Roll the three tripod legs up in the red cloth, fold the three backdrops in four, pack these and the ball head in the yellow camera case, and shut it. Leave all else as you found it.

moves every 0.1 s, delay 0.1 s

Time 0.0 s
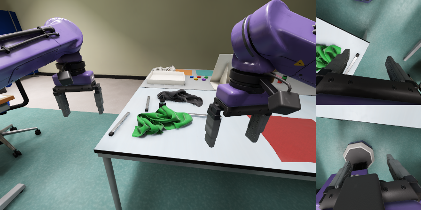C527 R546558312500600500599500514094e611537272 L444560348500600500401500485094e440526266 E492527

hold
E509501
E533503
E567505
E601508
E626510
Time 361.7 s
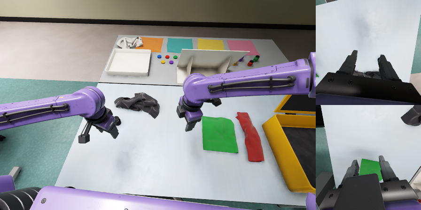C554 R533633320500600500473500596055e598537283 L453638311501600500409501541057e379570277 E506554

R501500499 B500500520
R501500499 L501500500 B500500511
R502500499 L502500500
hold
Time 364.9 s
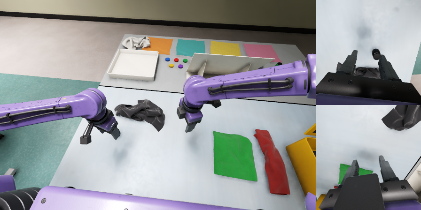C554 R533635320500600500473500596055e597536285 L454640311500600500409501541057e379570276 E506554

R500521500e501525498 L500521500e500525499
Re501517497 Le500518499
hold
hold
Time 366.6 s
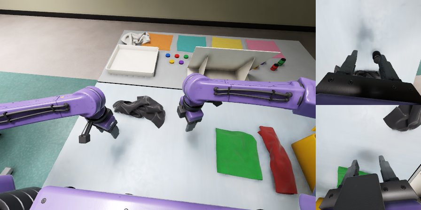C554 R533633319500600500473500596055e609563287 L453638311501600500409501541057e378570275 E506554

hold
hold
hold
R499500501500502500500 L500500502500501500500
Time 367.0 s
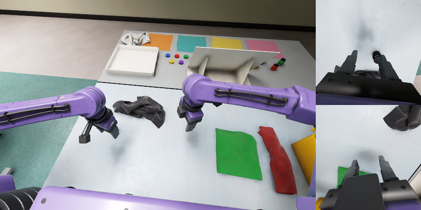C554 R533633320500600500473500596055e610569287 L453638311500600500409501541057e379570275 E506554

R498501501500504500500 L501500505500503500500
R495501503500509500500 L502500510500505500500
R493501504500514500500 L502500514500508500500
R491502506500519500500e492499506 L502500519500510500500
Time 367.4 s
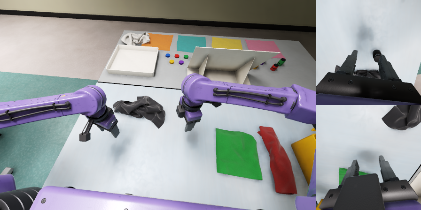C554 R532633320500600500479500598055e610569288 L454638313500600500410501544057e379570276 E506554

R490502506500522500500 L502500522500513500500
R489503507500524500500 L503500524500514500500
R489503507500524500500 L504500524500514500500
R489503507500525500500 L504500524501514500500
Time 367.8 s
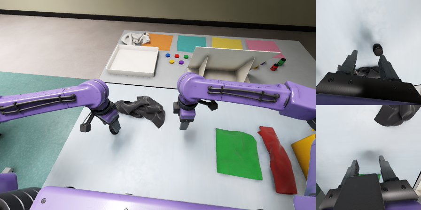C554 R529634322500600500503500600055e606568290 L455638320500600499417501556057e381569280 E506554

R490504506501524500500e490497506 L504500523501514500500
R489504506501525500500 L504500523501514500500
R490504506501524500500 L505500523500514500500
R489504507500525501500 L505501523500514500500e511503514
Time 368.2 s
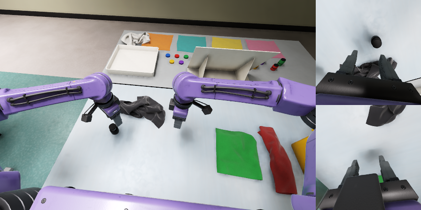C554 R526635324500600500531500595055e602566292 L456638328500600500427500569057e384568285 E506554

R490505507500525501500 L505501523500514500500
R490505506500524500500 L505501522501514500500
R490505506500524500500 L505500522501513500497
R490505506500524500500e487497506 L505500521501513500497
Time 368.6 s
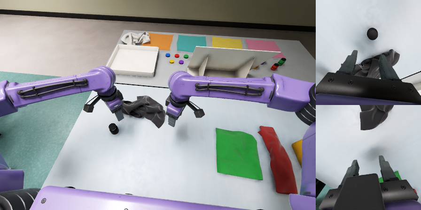C554 R522636326500600500556500583055e598564294 L458638335500600499439500579054e388568289 E506554

R490505506500525500500e489498505 L505500521500514500500
R491505506500525500500e489499505 L505500521500514500500
R491506506500525500500 L505501521500514500500
R491505506501524500500 L505501520501514500500
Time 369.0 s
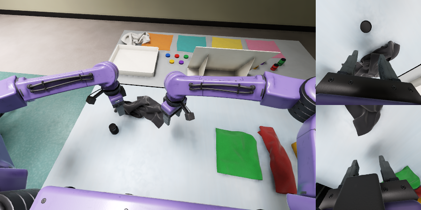C554 R519638328500600500577500564055e594563296 L459639342500600499452501588054e392569294 E506554

R491506505501524500500 L505501520501514500500
R491506505501524500500e489498504 L505500519501514500500e511506509
R492506505500524501500 L505500519500514500500
R492506506500523501500 L505501519500515500500
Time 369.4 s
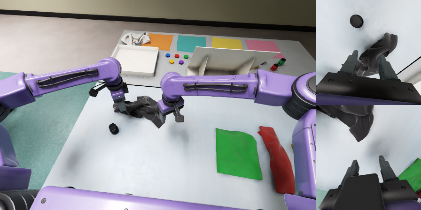C554 R516640330500600500591499541055e590562297 L461639349500600500467500594054e396570297 E506554

R492506505500522501500 L505501519500517500500
R492506505500520500500 L506502518501520500500
R491506504500518500500 L506502518501523500500
R492507505500516500500e490501503 L506503518501524500500
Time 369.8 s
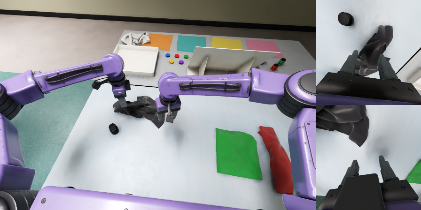C554 R514643332500600500598500517055e586561298 L462640355500600500486500599054e399571300 E506554

R492508505500516500500e491504503 L506503518500524500500
R493508505500516500500 L506504517500524500500
R493508505501516500500e492502502 L507505517500525500500e513511508
R493508505501516500500 L507506517500525500500
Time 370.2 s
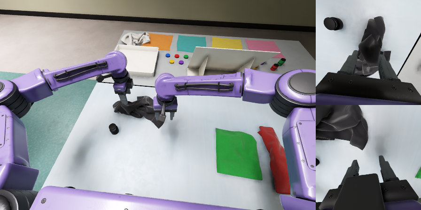C554 R511645334500600500600500499055e583562300 L464641360500600500514501599054e404573303 E506554

R492509504501516500500 L507506517501525500500
R492510504500516500500 L507507516501524499500
R493510504500516500500 L507508516501524499500
R493510504500516500500 L508508516500524500500
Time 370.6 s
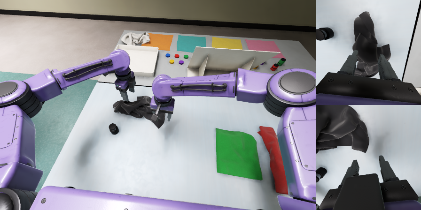C554 R509648335500600500598500481055e579562300 L467643366500600500541500591054e408576306 E506554

R493510505500516500500e490505502 L508508516500524500500
R493510504500516500500e490505502 L509509516500525500500
R494510504500516501500e492506502 L508510515501524500500
R493511504500516500500e489505502 L509510515501525500500
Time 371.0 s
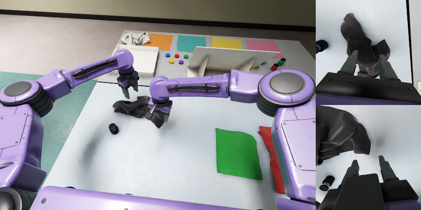C554 R506651337500600500593500463055e575563301 L469646371500600499564501576054e414579309 E506554

R493511504501516500500e489505502 L509510514501524500500
R494511504501517500500 L509511514500525500500
R494512504501516500500 L509511514500524500500e519512504
R494512504500516501500 L509512514500525500500e521514504
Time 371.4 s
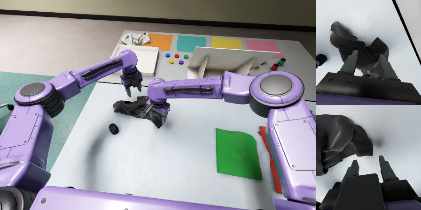C554 R504655338500600500585500447055e572565302 L472649376500600499583500556054e420582311 E506554

R494512504500516500500 L509512513501524500500
R494512504500516500500 L509512513501525500500
R494512503500516500500 L509512512501524500500
R495512502500515500500 L509511512501523500500
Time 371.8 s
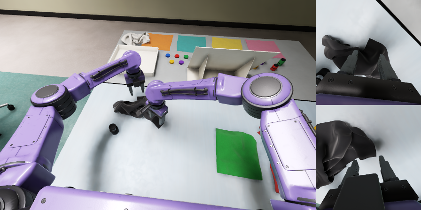C554 R502659339500600500574500432055e568567302 L475653380500600500595500531054e427586312 E506554

R496510503500513500500 L508510510500520500500
R497508502501510500500 L507507508500515500500
R498505502501507500500 L504505505500510500500
R499503500 L502503503
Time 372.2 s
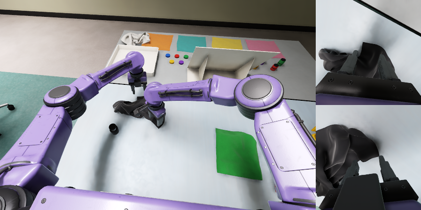C554 R501663340500600500563500422055e565568302 L478657383500600499600500510054e434588313 E506554

R499501500 L501501501501503500500
hold
hold
hold
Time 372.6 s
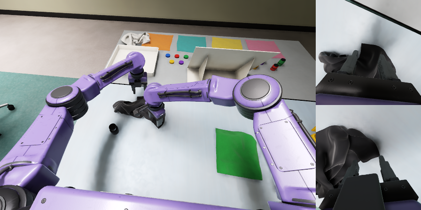C554 R501663340500600500561500421055e564568302 L478657384500600500600500506054e435588313 E506554

R500501500 L502503502500499500500
R499503500500500501497 L504506504500498500500
R499505501 L507511506500497500500
R499507501e499508501 L508515507500496500500
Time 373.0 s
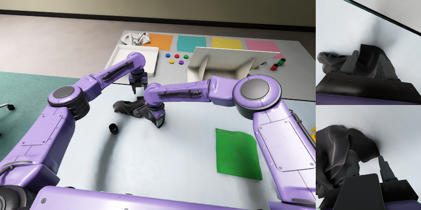C554 R501664340500600500561500421052e564568302 L479658385500600500600500507054e437588313 E506554

R500509501499500500500e500510500 L507519506500495500500
R500510501 L505520504
R500511501 L503521502500497500500
R499511500 L501520501
